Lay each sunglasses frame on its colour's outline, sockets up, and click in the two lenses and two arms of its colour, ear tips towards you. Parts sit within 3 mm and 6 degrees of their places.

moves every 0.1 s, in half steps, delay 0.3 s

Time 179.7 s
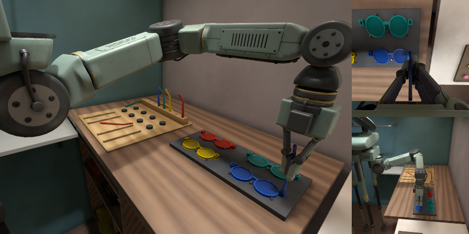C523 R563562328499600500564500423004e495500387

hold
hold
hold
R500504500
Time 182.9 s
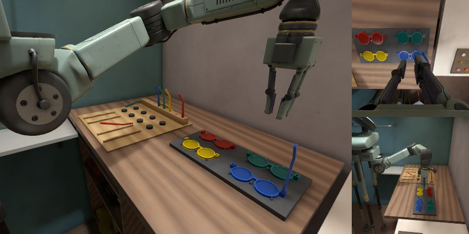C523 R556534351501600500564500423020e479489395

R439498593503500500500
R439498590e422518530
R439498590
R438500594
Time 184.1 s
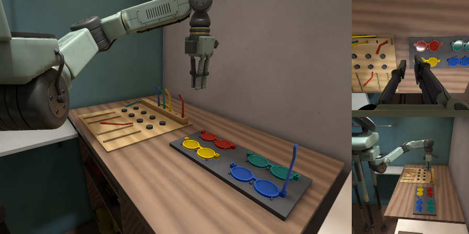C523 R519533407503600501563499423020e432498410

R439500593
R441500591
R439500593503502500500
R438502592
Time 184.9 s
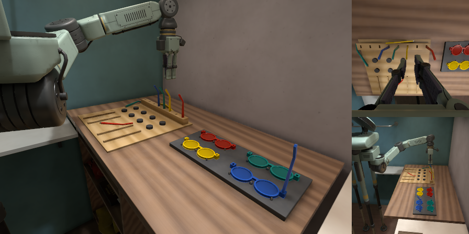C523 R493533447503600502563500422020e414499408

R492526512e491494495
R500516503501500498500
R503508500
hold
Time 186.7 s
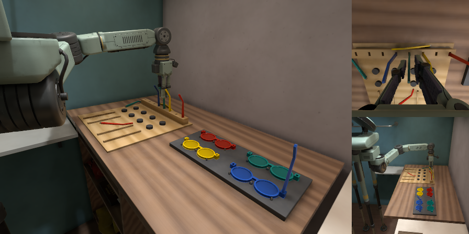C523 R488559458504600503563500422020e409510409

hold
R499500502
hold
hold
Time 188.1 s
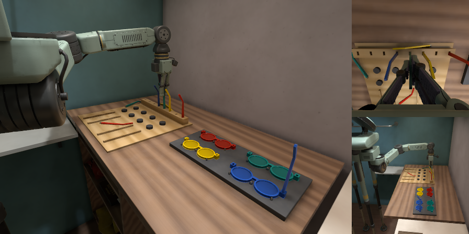C523 R487552458504600503563500422004e410505409

R564486489
R559496474
R560500451500498500500
R564500431
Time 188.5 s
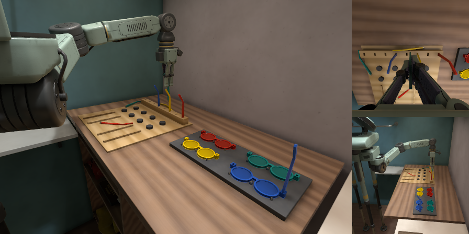C523 R496543457504600503563500422004e419501410

R568500416499500502500
R565498414
R565498411
R566498409
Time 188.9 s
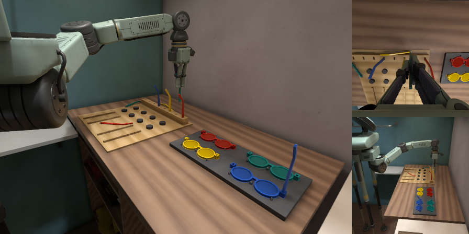C523 R509543445503600503563500423004e426499410

R564500410
R564500410497500500500
R564498410e558494497
R564498410e562496495
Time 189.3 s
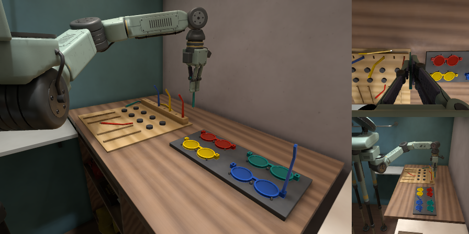C523 R521543429503600503563501423004e433497410

R562500411e565494492
R564500410499498502500
R563498407
R564498410
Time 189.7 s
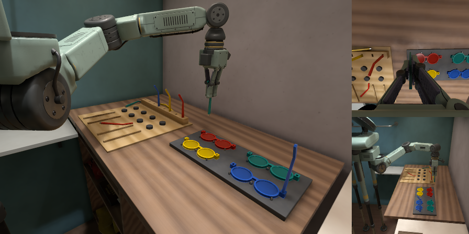C523 R535542409502600502563500423004e445496409

R564498410
R564500410498500499500
R564500410
R564500410
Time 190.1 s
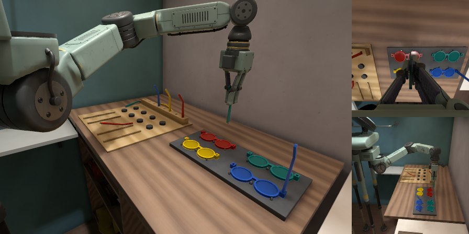C523 R550542387501600501564501423004e464493404

R565498408
R562498411499500502500
R562500411
R562504411
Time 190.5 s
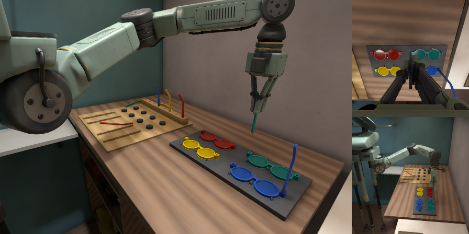C523 R564542367501600501564500423004e481492395

R557514417
R547524432
R531532458
R513532482
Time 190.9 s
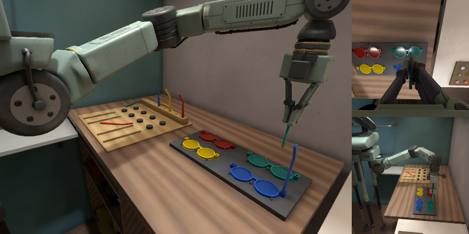C523 R577543348500600500564501423004e497493383

R504526495
R501516498
R500508500
hold
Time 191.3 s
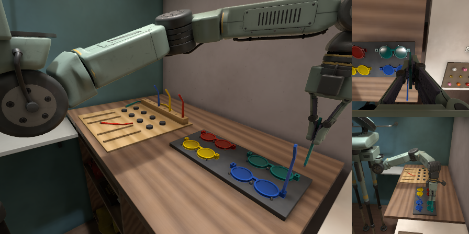C523 R582548340500600501564500423004e501496379

hold
hold
R497502503
R496504507499500502500
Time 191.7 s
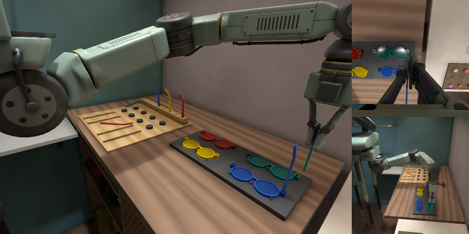C523 R582551340500600500564500423004e501497379

R495508512
R494512513497500500500
R495516509497500500500
R497516503
R499516502
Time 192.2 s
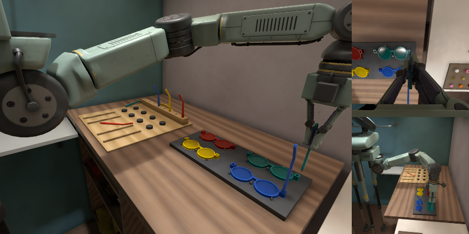C523 R582552342500600500564500423004e500498381

R500516500
R500516500
R500514500
hold
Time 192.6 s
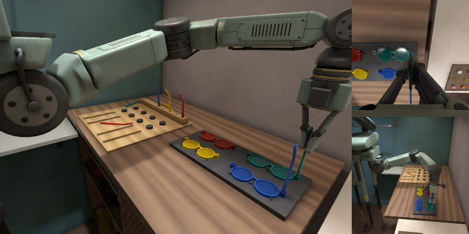C523 R581555343500600498564499423004e500499382

R500504500
hold
hold
R502506501
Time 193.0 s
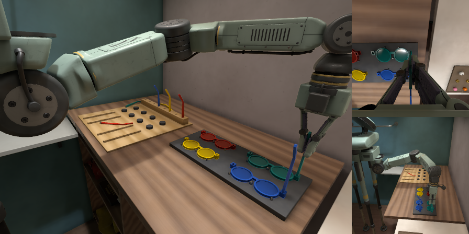C523 R581557343500600499564499423004e500500383

R500508503
R500512503
R500516503500500503500
R500518503
R500520503
hold
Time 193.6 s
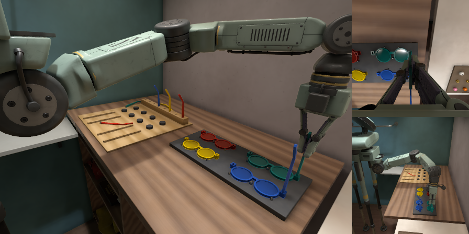C523 R581557343500600499564499423004e500500382

hold
R500512503
R499504502500500500500
R499498502
R499492502
hold
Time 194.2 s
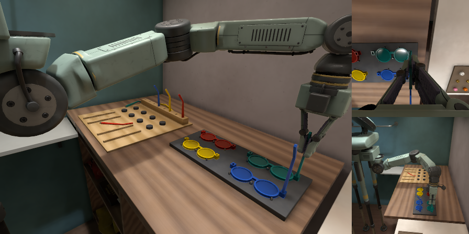C523 R581557343499600499564500423004e500500382

R501494498
hold
hold
hold
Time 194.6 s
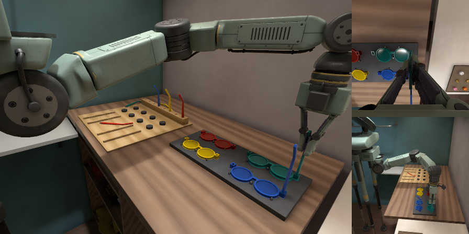C523 R581556343499600499564499423004e500499382

R500502500
R500506500
R500508500
R500506500500500500514
hold
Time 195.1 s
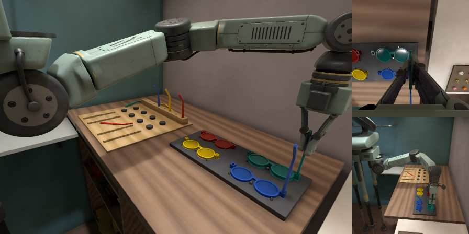C523 R581556343499600499564499423004e500499382

hold
hold
hold
hold
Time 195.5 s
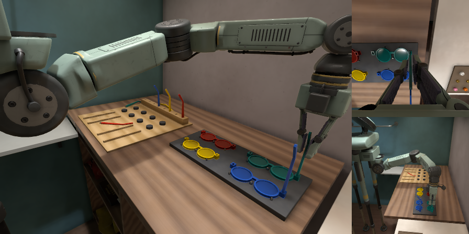C523 R581557343499600499564499423016e500500382

R500494500
R500486500
R500466500
R500448500
R500430500
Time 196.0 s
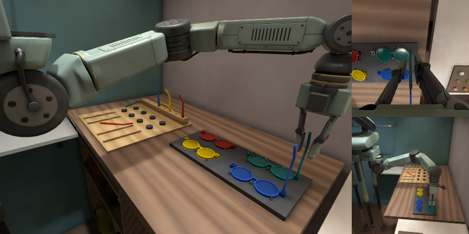C523 R581556343499600499564499423020e500499382

R499422504
R486430520
R468448538
R448468561
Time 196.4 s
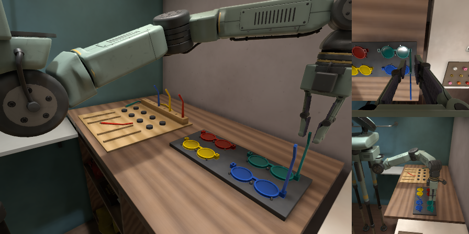C523 R581542343499600499564499423020e499493380

R438482576500500500500e434494556
R430492585e421500562
R429498584500500500500e421500556
R427500585e416502552
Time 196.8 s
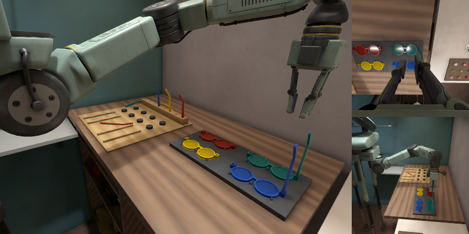C523 R571534355500600499564499423020e489489388

R427500585503500500500
R429500587
R429498587
R429498587
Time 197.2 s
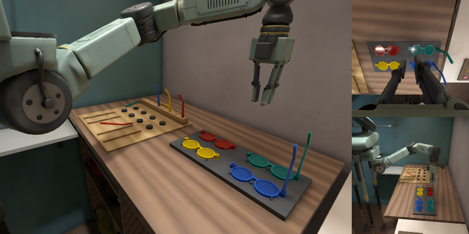C523 R556534373501600500564499423020e471489399

R430500582500502500500
R429500584
R429498584
R427498585502500501500
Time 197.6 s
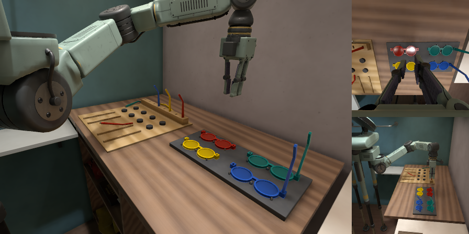C523 R541533391502600500563499423020e453491406

R429498584503500500500
R429500584
R427500585
R427498585
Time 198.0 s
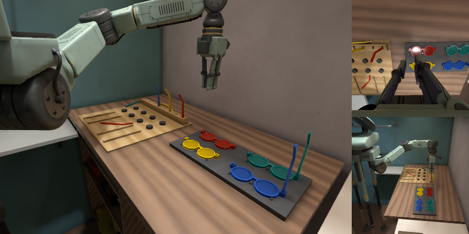C523 R526533409502600501563499422020e437493409

R432498584501500498500e448518500
R429498587
R430500582
R429500584502500501500
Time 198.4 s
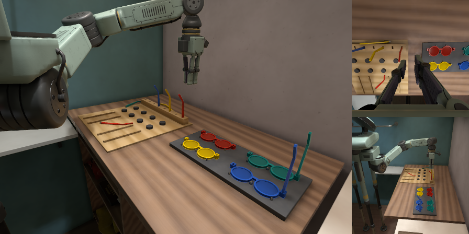C523 R511533428503600501563499422020e424496409

R429500584503500500500
R430500582
R432502584
R435508579503502500500
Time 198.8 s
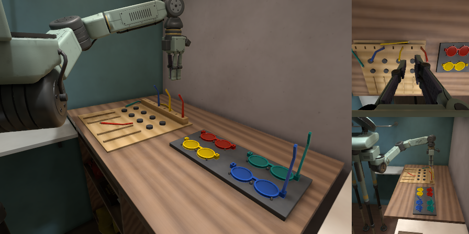C523 R498533443503600502563499422020e417498408

R441518573
R460528547
R480534527
R494526510
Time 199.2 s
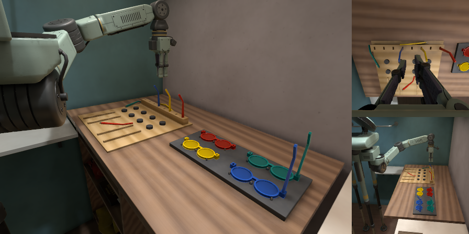C523 R483534461504600503562500422020e412500408

R499516504
R500508500
hold
hold
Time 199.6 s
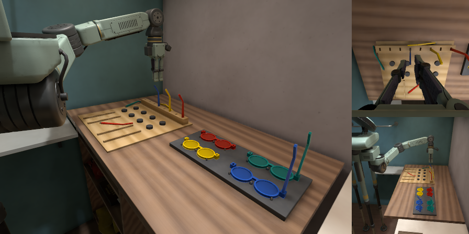C523 R479540466504600503562500422020e410503408

hold
R501502498
R503508500
R503524500500498500500
R503538500
R502556501
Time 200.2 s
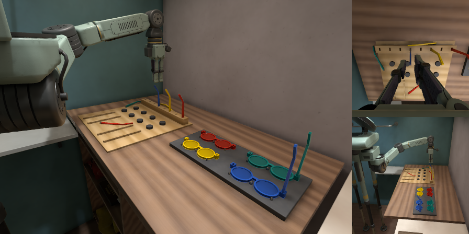C523 R479540466504600503562500422020e410503408

R503566503
R503564503
R502552501
R500532500
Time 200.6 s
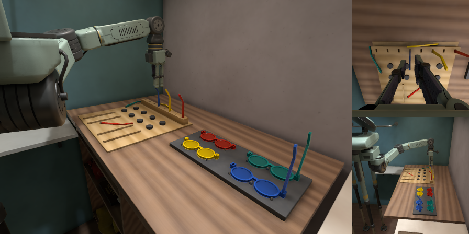C523 R480550466503600503563501422020e409509409

R500516500500500500480
R502506501
R500502503
hold
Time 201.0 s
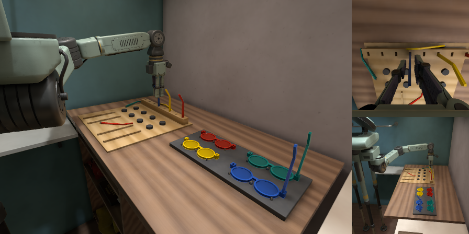C523 R480559467503600503563500422020e408513409

hold
hold
hold
hold
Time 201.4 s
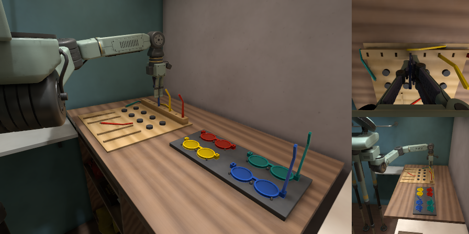C523 R480560467503600503563500422005e408513410

R500494500
R498484499
R498468499
R498452496
R498442490
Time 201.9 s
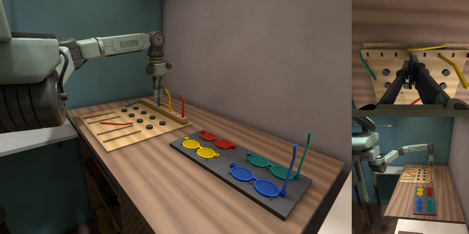C523 R480559467503600503563500422004e408512409

R500440479
R503452447
R506468416e469488487
R510484398
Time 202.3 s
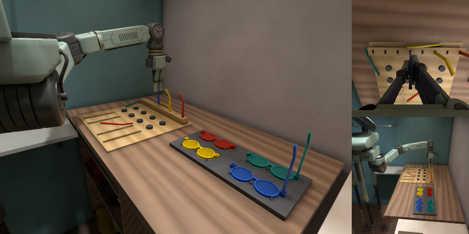C523 R480549465504600504563501422004e408506408

R514494391497500500500
R522500388496500502500
R531500392
R541500393
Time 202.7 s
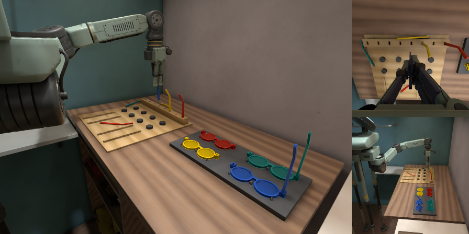C523 R481543447503600504563501422004e400504405

R548500397496498502500
R554500402
R561500407
R566500407
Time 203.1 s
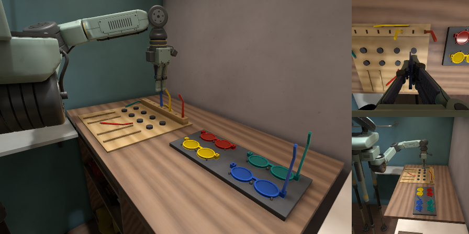C523 R488542425502600504563501422004e402501404

R568500411497500500500
R571500413
R571498413
R572498412e586482507
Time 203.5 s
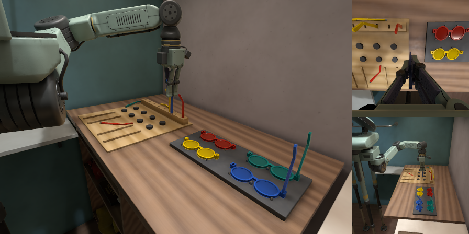C523 R499542407501600503564501423004e410498406

R572498412497500500500
R570500415
R571500413e599500498
R571500413499498502500e608516497
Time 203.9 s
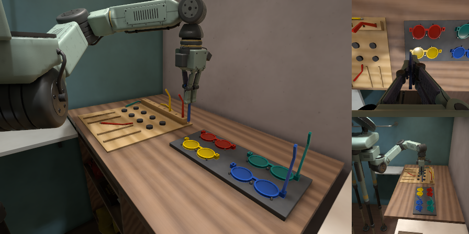C523 R516542386501600502564501423004e432492408

R568504416e601510489
R563514422
R552522436
R532530459
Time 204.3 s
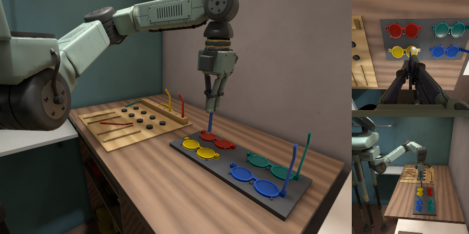C523 R529542370500600500564501423004e448492407

R516532482
R504526495
R500518500
hold
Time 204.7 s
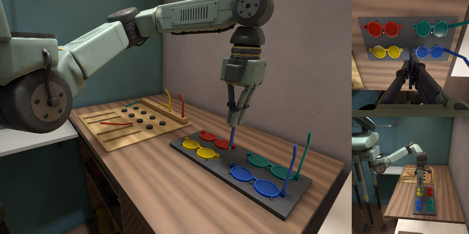C523 R540547355499600501564501423004e465493403

R500502500
hold
hold
R503502500499500502500
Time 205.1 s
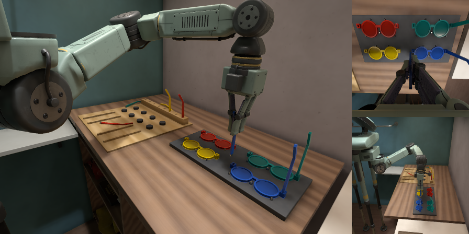C523 R541550355500600500564500423004e465494404

R505506497
R509510492497502500500
R509510492496502502500
R507514495
R504518495
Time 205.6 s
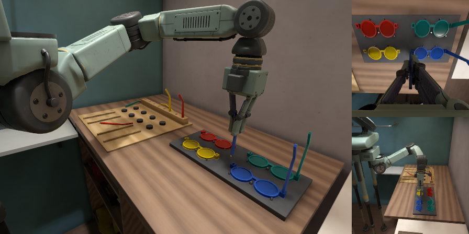C523 R542551354499600499564500423004e466495403

R501518498
R500514500
R500514500
R500514500
